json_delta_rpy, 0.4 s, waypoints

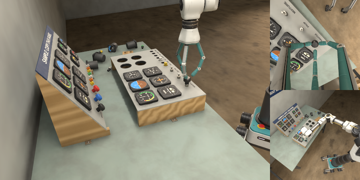R 582 -385 944, 3 2 -100, 41 91 3, 30, tips 0 -21 197, 19 11 198, -18 11 198. Base. Camera 1369 -91 1392, -68 -51 -53, -55 83 -8

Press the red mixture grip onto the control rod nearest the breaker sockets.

{"arm": {"position": {"x": -1.7, "y": -1.1, "z": 26.0}, "rotation": {"roll": 0.0, "pitch": 0.2, "yaw": 0.0}, "grip": 0.48, "thumb": {"thumb_x": 0.0, "thumb_y": -29.7, "thumb_z": 2.0}, "index": {"index_x": 24.7, "index_y": 13.5, "index_z": 0.8}, "middle": {"middle_x": -25.1, "middle_y": 13.5, "middle_z": 0.8}}, "base": {"forward": -0.8, "left": -0.1, "turn_left": 0.0}}
